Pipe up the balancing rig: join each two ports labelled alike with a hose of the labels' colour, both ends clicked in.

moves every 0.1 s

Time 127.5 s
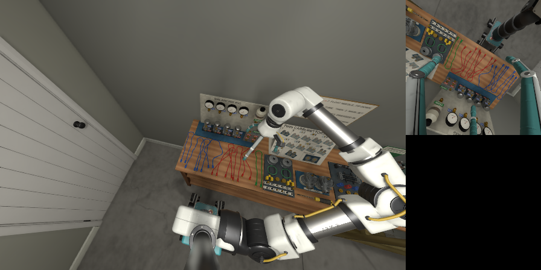C559 R567653328500600500403500526175t500404700i583548700m417548700e622595260

R498499499
B500505500
B499518500
B499535500
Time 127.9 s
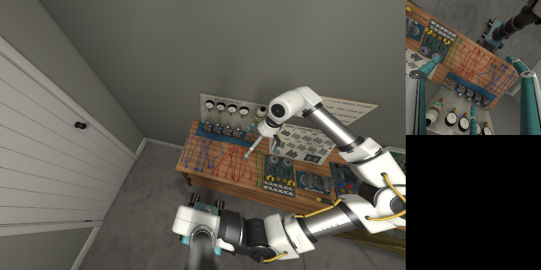C559 R565653328499600500403499526175t500404700i583548700m417548700e619595261

B498548499
B498553499
B498548500
B499534500
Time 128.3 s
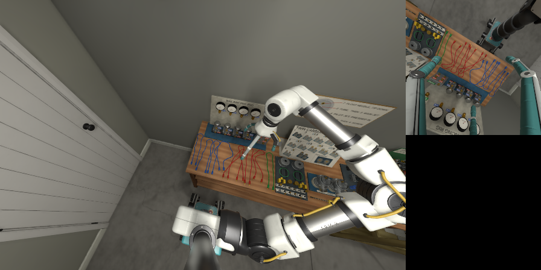C559 R565652328501600500403501525175t500404700i583548700m417548700e624593261

B499515500
hold
hold
hold
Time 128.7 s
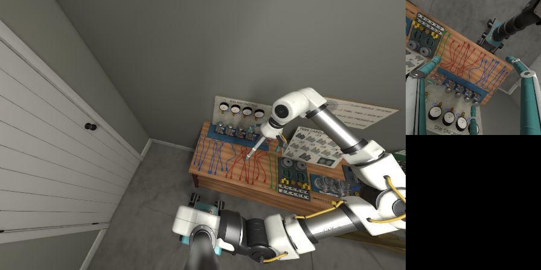C559 R570653327500600500403500526175t500404700i583548700m417548700e626596258

hold
hold
hold
R491498501 B500499500
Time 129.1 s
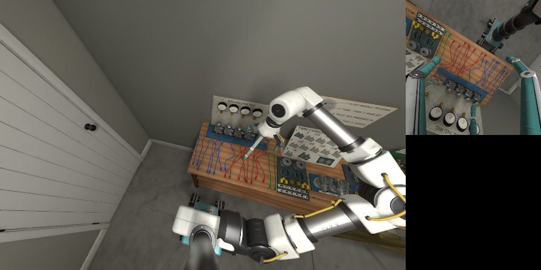C559 R567653328500600500403500526175t500404700i583548700m417548700e621595260

R496499500
Re506500497
Re506496497
Re506491499
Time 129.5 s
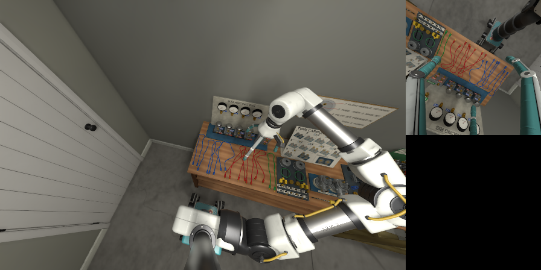C559 R568655328500600500403500526175t500404700i583548700m417548700e622596260

R497500499e506489499
Re507487500
Re507486500
Re508485500
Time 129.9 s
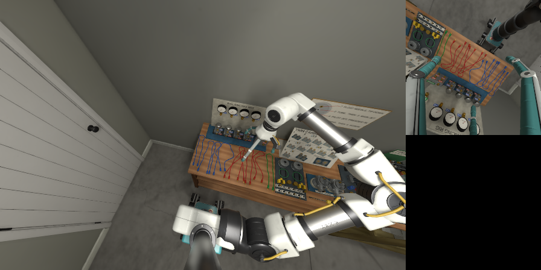C559 R568662329500600500403500526175t500404700i583548700m417548700e624598261

Re508484500
Re508483500
Re508483501
Re507484501
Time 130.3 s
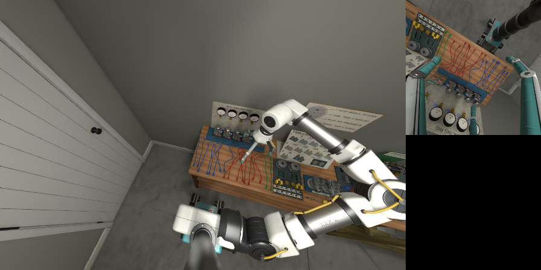C559 R568671330500600500403500526175t500404700i583548700m417548700e626601263

Re507485501
Re506486500
Re506488500
R498498499e505490500
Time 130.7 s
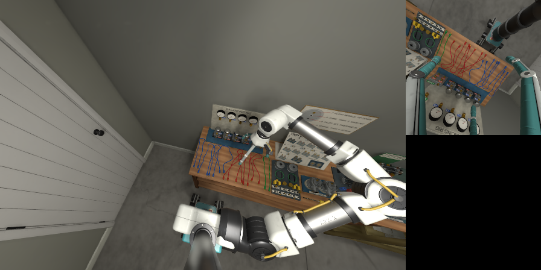C559 R568678330500600500403500526175t500404700i583548700m417548700e627603264

Re505493499
R498498499
hold
hold
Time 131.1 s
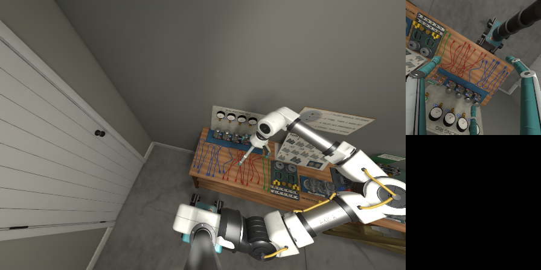C559 R568681330500600500403500526175t500404700i583548700m417548700e627604265

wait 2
R497498499500500501500
R495500498500499502500
R491503498499497504500
R486505497498495507500
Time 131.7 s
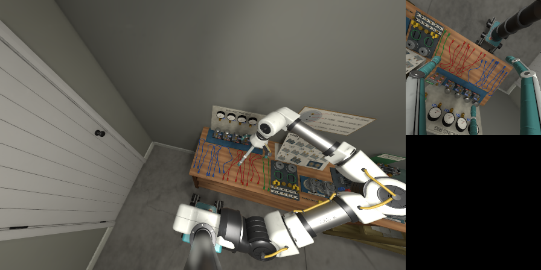C559 R567681330498600500403498525175t500404700i583548700m417548700e628604265

R480508496498493510500
R475509496497492513500
R471511495497491515500
R467511494497490518500e511521503
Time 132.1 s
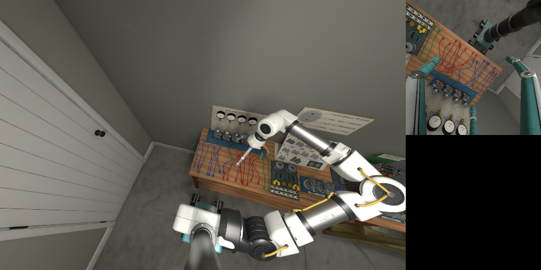C559 R561684329488599497402489518175t500404700i583548700m417548700e630609267

R463510494498489522500
R459509494498489525500
R457507494499489527500
R457504496500490529500
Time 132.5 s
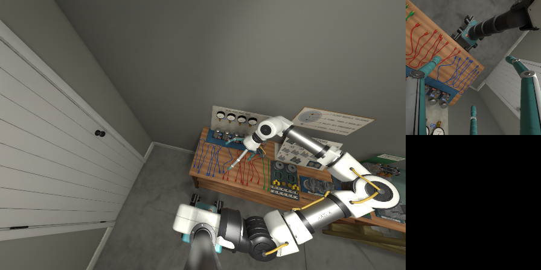C559 R548688327466594491406467507175t500404700i583548700m417548700e633617268

R457500498501491531500e515539498
R459497501503494533500e514540495
R462494505504496534500
R466492510506500535500
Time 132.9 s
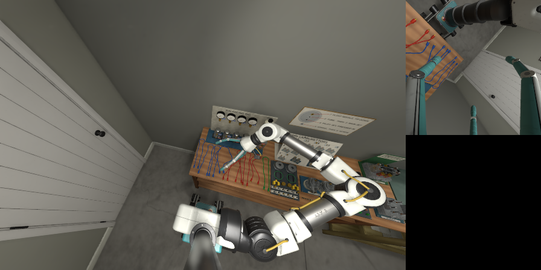C559 R531687327435575488425434497175t500404700i583548700m417548700e637629268

R472490515507503535500
R480490521508507534500
R489492527508511532500e512546480
R499497533509516529500e512543475
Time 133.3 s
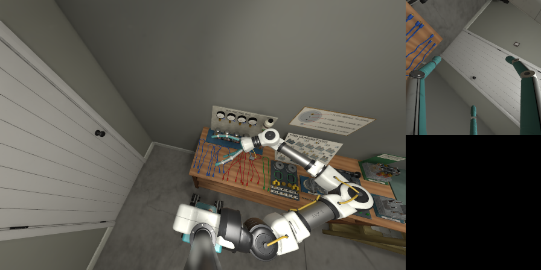C559 R523682332414550494450413494175t500404700i583548700m417548700e641644265

R508503539508521526500e510541473
R517510545507526523500e509540469
R527519552504531520500e507540469
R534528558499536516500e504536474
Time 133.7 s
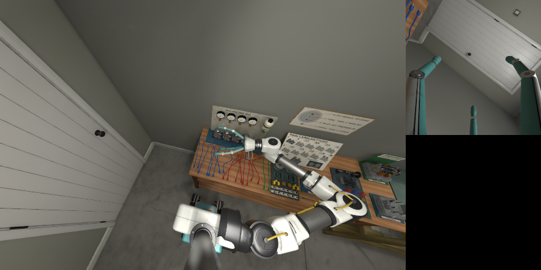C559 R526682349405520522478403495175t500404700i583548700m417548700e643656258

R537539560491538512500e502532479
R535550556483537508500e500527486
R529560547476534505500e499523492
R522570534471530501500e497520500
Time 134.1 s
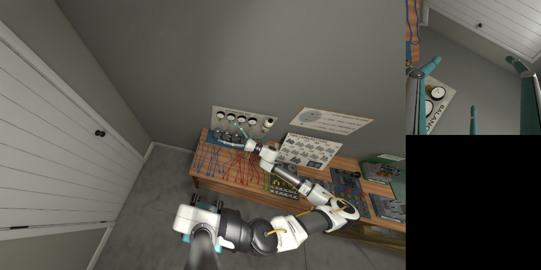C559 R539696370418515555491401514175t500404700i583548700m417548700e643666254

R512578518467525496500e496517505
R503580501465519491500e496515507
R496576486466513486500e495513511
R493567475469507482500e495510512
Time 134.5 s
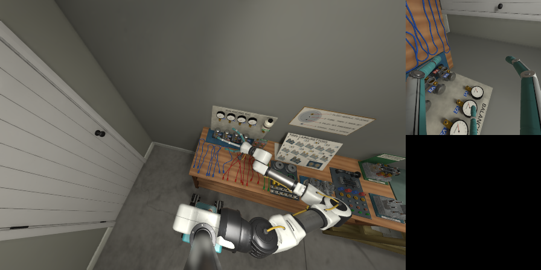C559 R543719375432537564494411546175t500404700i583548700m417548700e642671256

R493555468474501479500e495507513
R497543466478497477500e495505513
R500532465481494475500e495504514
R505524466484493475500e495504513
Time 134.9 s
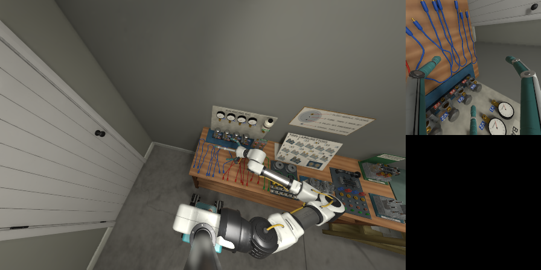C559 R543740363447570548475433570175t500404700i583548700m417548700e640674260

R509516467486492475500e495503513
R512511468487491476500e496502512
R515506468488491476500e496502511
R516503469489491477500e496503510
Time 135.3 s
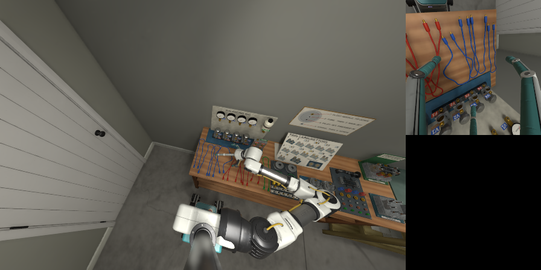C559 R548746352464587533454453575175t500404700i583548700m417548700e638675265

R517499471490491479500e496502509
R517497472491491481500e497501507
R517495474491491482500e497500508
R516494476492492484500e497502506
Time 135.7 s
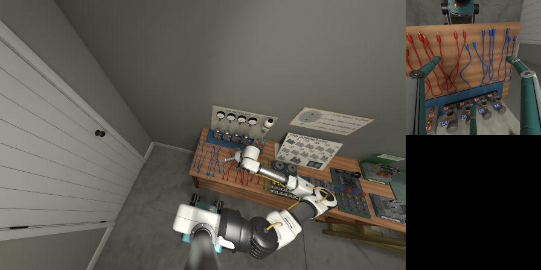C559 R555747342481596521438472573175t500404700i583548700m417548700e637676268

R515493479493493485500e497502506
R514493481493494487500e498502504
R513493484494494488500e498502504
R511493486495495490500e499501502
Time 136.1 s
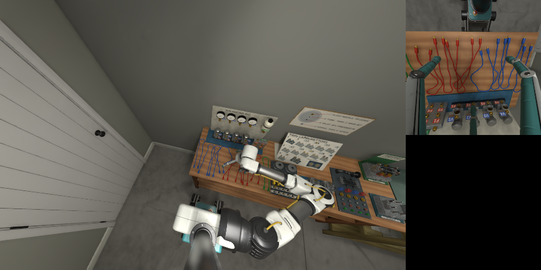C559 R561745336495599512430487570175t500404700i583548700m417548700e636677270

R508494489496496492500e499501502
R506495492497497494500
R503496495
R501497497
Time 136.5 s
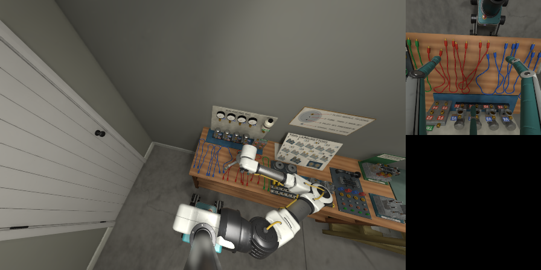C559 R564744333502600509426495567175t500404700i583548700m417548700e635677271

hold
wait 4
R498499499
R497498499
hold
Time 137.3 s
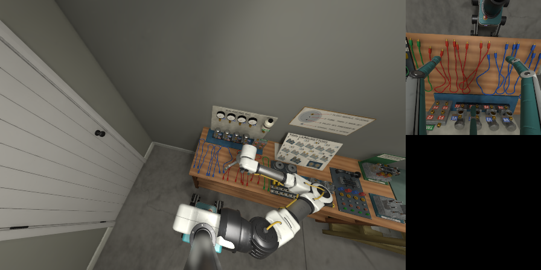C559 R564743332502600508426496567175t500404700i583548700m417548700e635677272

hold
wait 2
R501500498500497500500t500505500i496498500m504498500
R504500497499493500500t500510500i491495500m509495500
R509502495499487499500t500512500i490494500m510494500
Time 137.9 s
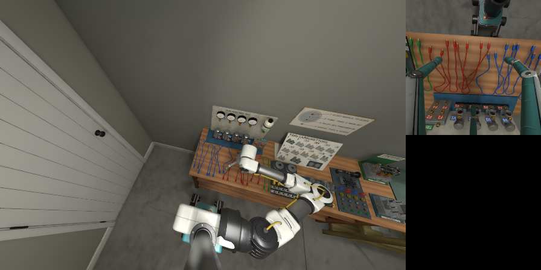C559 R565743332502600508424496565167t500410700i578545700m422545700e636677271

R513503494498482499500t500511500i491494500m510494500
R519504492497475499500t500511500i490494500m510494500
R524505490496469499500t500511500i490495500m509495500
R528506488496464500500t500511500i490495500m510495500
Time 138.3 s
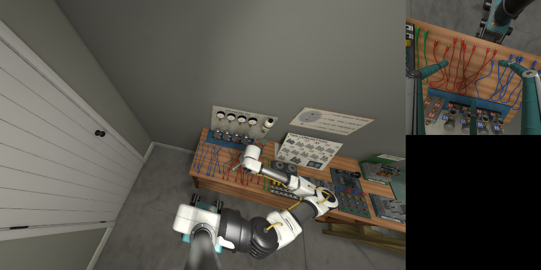C559 R570745330501600506411498546136t500426700i564537700m436537700e638675266

R530507487496461500500t500511500i490495500m510494500
R531507487497460501500t500511500i490494500m510494500
R531507487497460501500t500511500i490494500m510494500
R531507488497460501500t500511500i490494500m510494500
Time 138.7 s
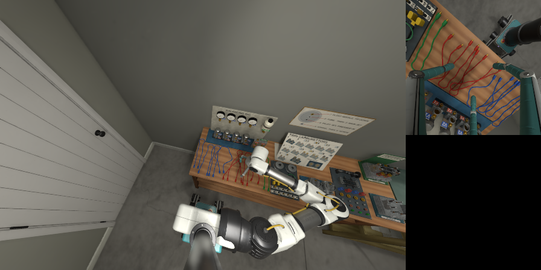C559 R580747326499600502400499505106t500441700i551530700m449530700e642671257

R531508488497460501500t500511500i490494500m510494500
R531508488497459502500t500512500i490494500m510494500
R531508488497459503500t500512500i490494500m510494500
R531508487497459503500t500512500i490494500m510494500
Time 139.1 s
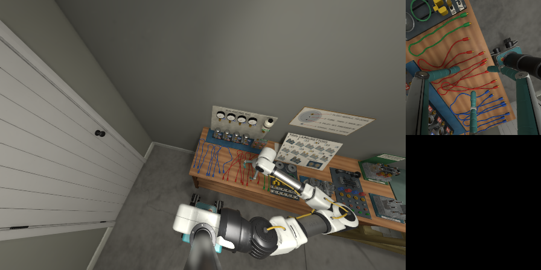C559 R590750322497600497408496461075t500457700i538522700m462522700e644669249

R531510487497460503500t500512500i489494500m511494500
R531513487498460504500t500512500i489494500m511494500
R531518488498460504500t500513500i489494500m511494500
R531524488498460505500t500513500i489493500m511494500
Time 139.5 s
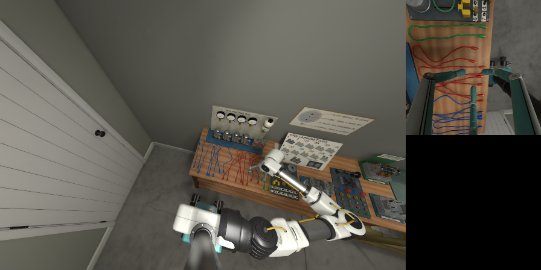C559 R600754318495600492433491426043t500473700i524514700m476514700e645667243

R531529488499460505500t500504499i495497499m505497499
R530532487499460506500t500517494i478487492m522487492e501499488
R529534488499462506500t500503500i497498500m504498500e501499491
R526531489499466505500t500511497i487493496m512493496
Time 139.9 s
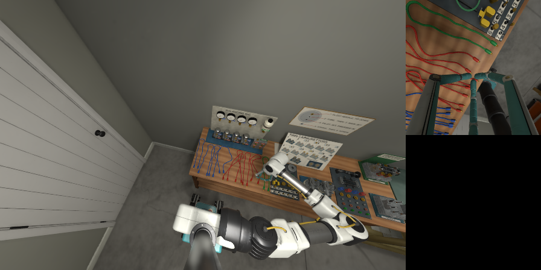C559 R610764314492599488471486405006t500489697i508504696m493504696e645667240

R522527491500471504500t500494503i508505504m492504504
R516520493500478503500
R511513495500485502500
R505507497
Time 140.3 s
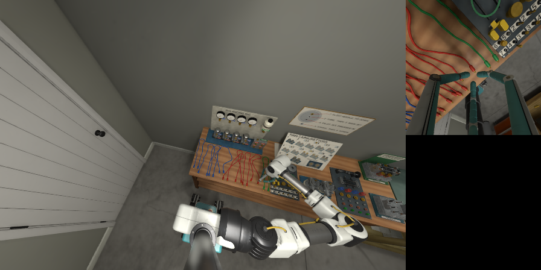C559 R616772311492599485499485401021t500483700i515509700m485508700e644668239

R501503498500496501500m499501500
R499500499
hold
hold
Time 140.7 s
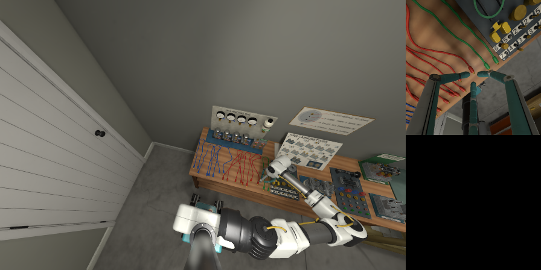C559 R617773311491598485502485401022t500483700i515509700m485509700e644668239

hold
R499503502501500499500
R498509504502500498500
R497519509504499498500
R497527513505499497500
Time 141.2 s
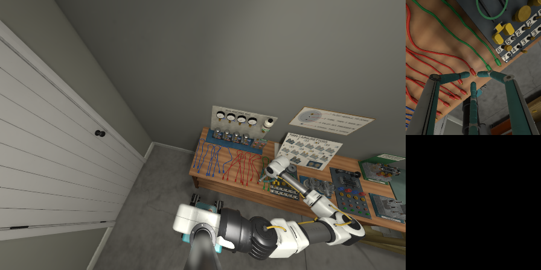C559 R617777313493599487502487401022t500483700i515509700m484509700e644669240

R497532514505498497500
R497532512505499497500
R498527507
R498521502
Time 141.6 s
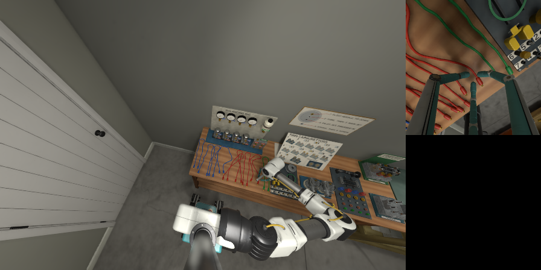C559 R616787317496600491503491400022t500483700i515509700m484509700e643674244

R499514499
R499509497t500503500i497498500m503498500
Rt500505500i495497500m505497500
R499502498t500505500i495497500
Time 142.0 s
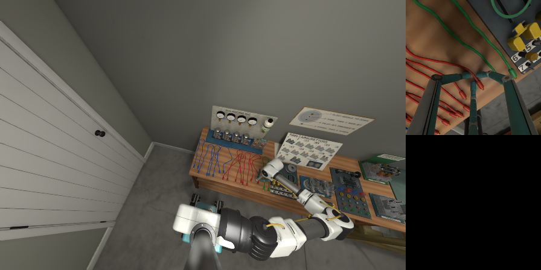C559 R617790317496600492503492400016t500486700i513507700m487507700e642676244

Rt500505500i495497500m505497500
R499500499t500505500i495497500m505497500
Rt500506500i495496500m505497500
Rt500506499i494496499m506497499
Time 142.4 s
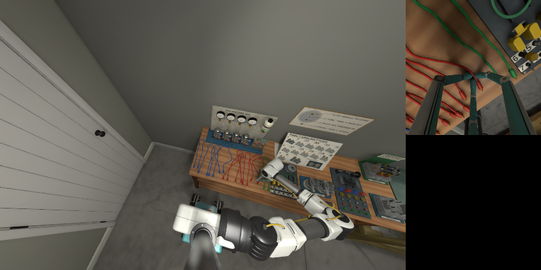C559 R617790317496600492503492400007t500491700i509506701m492504701e643676244

Rt500507499i493495499m507496499
Rt500504499i497497498
Rt500502499m507496499
R499500499m508497499
R499497499t500504499i496496498m505498498
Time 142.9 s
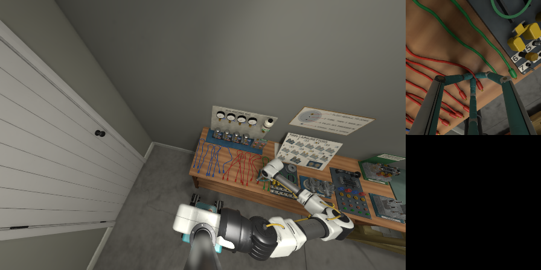C559 R617790317496600492503492400005t500491700i510506701m495502701e643676244

R499492499t500510497i488492495m512494495
R499485499t500516494i479488491m519490490
R499479499t500519492i475486488m523488487
R498479499m523488488
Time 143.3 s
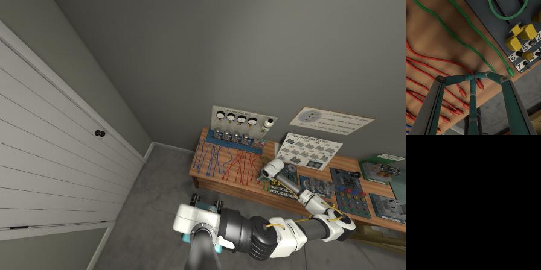C559 R617787317496600492503492400001t500494699i510505700m495501700e643674243

R499482499
hold
hold
hold
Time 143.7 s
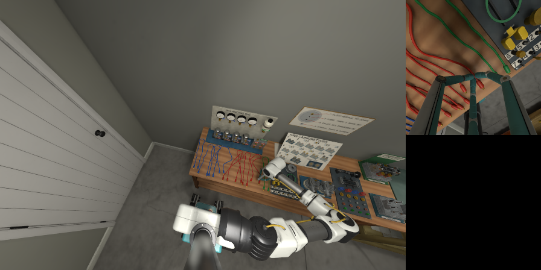C559 R617783317496600492503492400001t500495699i510505700m495502700e643673242

hold
R496494502500502499500t500519492i472484487m526486486
R492488505500506499500t500523490i467481483m531483482
R485479512501512499500t500524489i466481482m532483481
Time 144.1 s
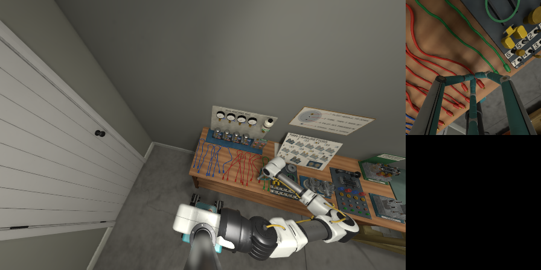C559 R616781318496600492500492400001t500495699i510505700m496501700e643673242

R479470517501518498500
R472460524502525498500
R469454527502531497500e499494518
R469454529502536497500
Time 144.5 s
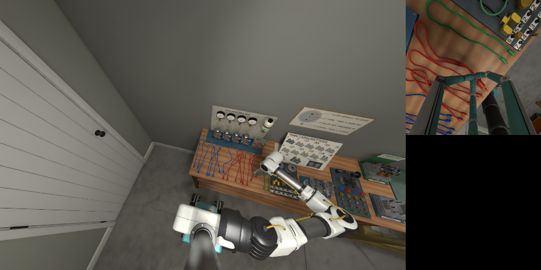C559 R608769325497600495473495404001t500495699i510505700m496502700e643672246

R472459528502539497500
R480468525502541497500
R487477522503542498500
R494486518503542498500
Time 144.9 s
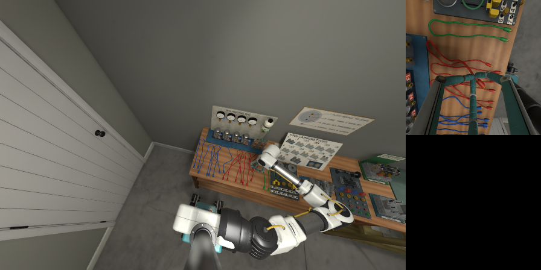C559 R602760333498600499434498425001t500495699i510505700m496502700e642671252

R498493516504542499500
R501497515504542499500
R503499514504542500500
R503499514504542500500
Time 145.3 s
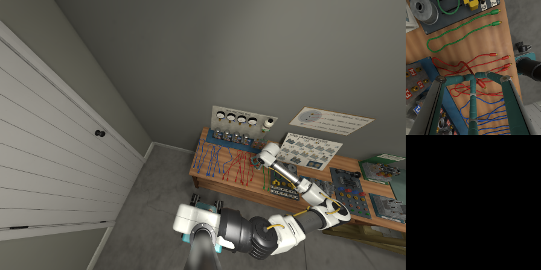C559 R603759339500600503408501462001t500495698i510505700m496502700e642673254

R503499514504542501500
R503499514505542501500e499502502
R502499514505543501500
R503499514505543502500
